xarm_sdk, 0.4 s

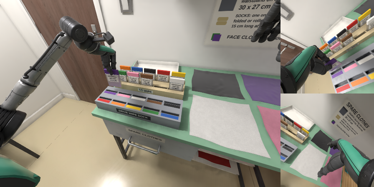R 511 -145 1129, 0 0 -100, 100 0 0, 96, tips 15 -12 123, 21 106 124, 4 106 125, -13 107 122, -28 104 102. L 562 325 977, 1 1 -100, -100 2 -1, 4, tips 16 -32 125, 21 -51 126, 4 -51 124, -12 -48 121, -28 -50 110. Base. Head 20 30. Camera 176 31 1231, 69 30 -66, 33 -94 -7
right.set_servo_cartesian([511.4, -144.7, 1129.1, -179.9, 0.0, 90.0])
right.set_gripper_position(850)
right.move_thumb(14.9, -12.0, 123.1)
right.move_index(21.1, 105.6, 124.2)
right.move_middle(3.9, 106.3, 125.3)
right.move_ring(-12.6, 106.7, 121.6)
right.move_little(-28.2, 104.3, 102.2)
left.set_servo_cartesian([562.2, 325.4, 976.8, -179.4, 0.4, -91.0])
left.set_gripper_position(33)
left.move_thumb(16.4, -32.1, 124.8)
left.move_index(21.2, -50.7, 125.6)
left.move_middle(4.4, -51.1, 123.5)
left.move_ring(-12.1, -48.4, 121.2)
left.move_little(-27.5, -49.9, 109.6)
base.move(0.0, 0.0, 0.0)
head.move(20.0, 29.9)

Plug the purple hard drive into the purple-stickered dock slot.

right.set_servo_cartesian([511.1, -145.0, 1129.4, -180.0, 0.0, 90.0])
left.set_servo_cartesian([556.2, 352.3, 966.2, -179.6, 0.5, -90.9])
left.set_gripper_position(0)
left.move_thumb(18.9, -66.8, 109.0)
left.move_index(19.7, -34.2, 116.9)
left.move_middle(4.5, -49.1, 122.6)
left.move_ring(-11.3, -43.7, 118.4)
left.move_little(-27.6, -49.8, 109.6)
base.move(-0.1, -0.1, 0.0)
